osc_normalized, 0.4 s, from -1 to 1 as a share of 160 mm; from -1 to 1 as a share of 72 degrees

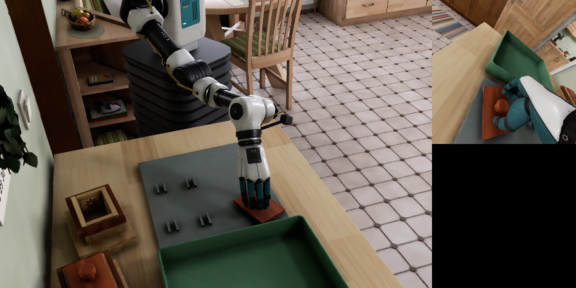R 707 -342 895, 0 0 -100, 80 -60 0, 54, tips 15 12 124, 21 81 125, 4 81 125, -12 82 122, -27 84 109. Base. Camera 1314 -1026 1679, -62 55 -56, 69 72 -5

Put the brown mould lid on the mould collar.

[0.000, 0.000, 0.000, 0.000, 0.000, 0.000, 0.15, 0.003, 0.070, 0.003, 0.013, -0.035, 0.004, -0.006, -0.032, 0.000, 0.000, 0.000, 0.000, 0.000, 0.000, 0.000, 0.000, 0.000, 0.000]
